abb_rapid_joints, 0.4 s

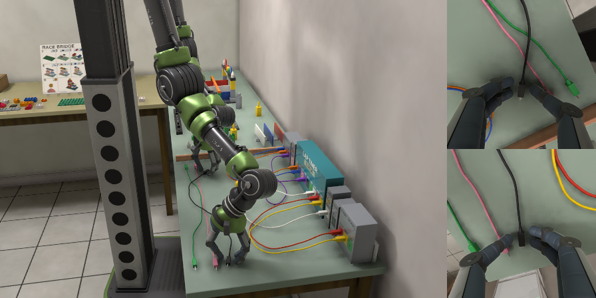R joints 48 14 51 -26 -96 -37, 295 -527 800, 0 0 -100, 100 -10 0, 25, tips 0 -22 145, 12 21 146, -12 20 147. L joints -59 4 64 18 -104 26, 207 -60 800, -1 0 -100, -85 53 0, 25, tips 0 22 146, 12 -21 147, -12 -21 147. Torso joints 816. Base. Camera 306 -1333 1508, -2 90 -44, 100 2 -2
T_ROB_R: MoveAbsJ [47.7,14.1,50.8,-25.7,-96.2,-37.5], vmax, fine, tool0;
T_ROB_R: g_MoveTo 25.4;
T_ROB_R: Set_thumb [0.0,-22.1,145.4];
T_ROB_R: Set_index [11.5,20.5,146.4];
T_ROB_R: Set_middle [-11.5,20.3,146.5];
T_ROB_L: MoveAbsJ [-59.4,4.0,64.0,18.0,-104.1,26.0], vmax, fine, tool0;
T_ROB_L: g_MoveTo 25.1;
T_ROB_L: Set_thumb [0.0,21.7,145.5];
T_ROB_L: Set_index [11.5,-20.5,146.8];
T_ROB_L: Set_middle [-11.5,-20.6,147.1];
Set_torso [815.7];
Set_base [0.0,0.0,0.0];

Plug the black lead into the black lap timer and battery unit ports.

T_ROB_R: MoveAbsJ [47.7,14.6,49.2,-25.7,-95.2,-37.1], vmax, fine, tool0;
T_ROB_R: g_MoveTo 25.6;
T_ROB_R: Set_thumb [0.0,-21.4,145.5];
T_ROB_R: Set_index [11.5,20.6,146.3];
T_ROB_R: Set_middle [-11.5,20.4,146.5];
T_ROB_L: MoveAbsJ [-59.5,4.4,62.7,18.0,-103.1,25.8], vmax, fine, tool0;
T_ROB_L: g_MoveTo 25.3;
T_ROB_L: Set_thumb [0.0,21.4,145.4];
T_ROB_L: Set_index [11.5,-20.2,146.7];
T_ROB_L: Set_middle [-11.5,-20.2,147.0];
Set_base [-0.2,-0.1,0.0];
